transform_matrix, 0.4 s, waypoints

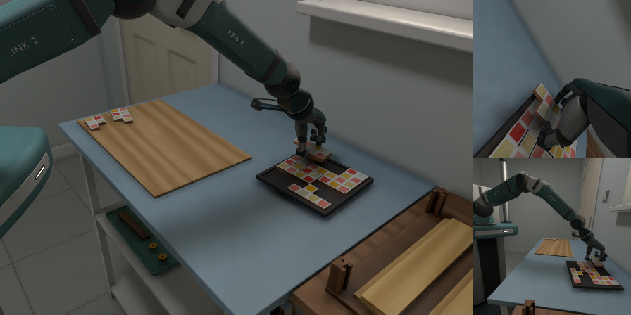R 661 405 40, 16 -14 -98, 64 76 -1, 28, tips 16 18 107, 16 76 108, 7 45 62. Base. Camera 505 -426 518, -3 86 -52, 100 5 2
matrix: -0.748 0.644 0.162 0.661 0.628 0.765 -0.143 0.405 -0.216 -0.005 -0.976 0.040; gripper: 0.028; thumb: 0.016 0.018 0.107; index: 0.016 0.076 0.108; middle: 0.007 0.045 0.062
base: 0.000 0.000 0.000

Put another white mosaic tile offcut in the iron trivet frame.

matrix: -0.712 0.683 0.164 0.699 0.666 0.731 -0.152 0.381 -0.223 0.001 -0.975 0.028; gripper: 0.012; thumb: 0.017 0.029 0.105; index: 0.018 0.064 0.104
